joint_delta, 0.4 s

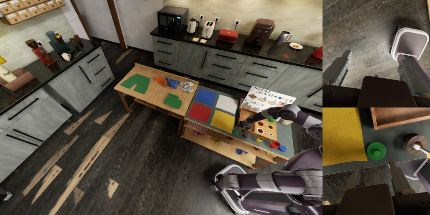R joints -9 87 -5 81 0 16 64, 487 -124 100, 0 0 -100, -82 -57 0, 50. L joints 56 9 58 81 0 32 -56, 261 486 336, 0 0 -100, 0 -100 0, 94. Torso joints 901. Base. Camera 392 813 1286, 51 -25 -82, -47 -88 -3

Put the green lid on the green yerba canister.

R499526502475502494499500 B500500500
